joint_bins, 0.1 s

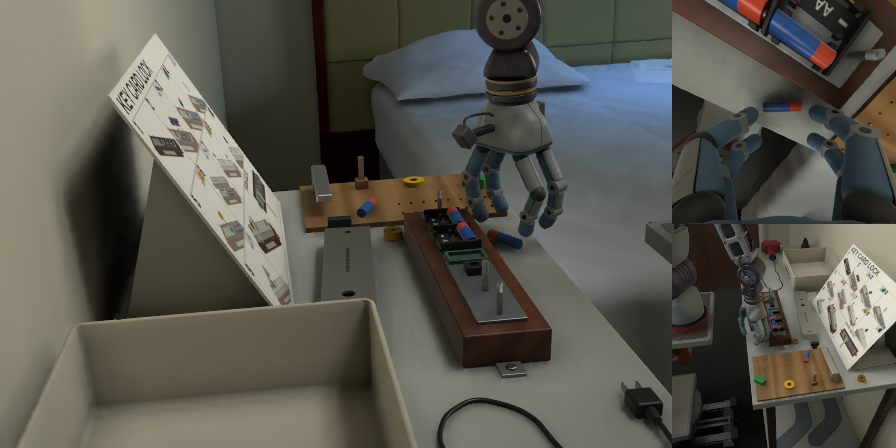R joints 27 14 146 -7 23 38, 567 -149 836, -5 -3 -100, 52 -85 0, 55, tips 18 -36 146, 18 36 147, -18 36 147, -18 -36 147. Torso joints 341. Camera 855 799 1205, -6 -93 -36, -99 9 -5

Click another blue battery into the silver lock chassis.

128 131 128 127 125 129 112 128 128 128 128 128 128 128 128 128 128 128 128 128
